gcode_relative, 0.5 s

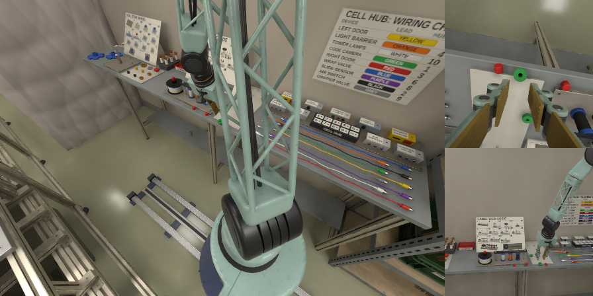R 429 -383 81, 2 -39 -92, 100 6 0, 36. Base. Camera 25 148 612, 37 -51 -77, -81 -59 0

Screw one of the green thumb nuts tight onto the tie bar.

G91 G1 X-0.3 Y0.3 Z-39.8 A3.0 B0.1 C2.7 S35.8
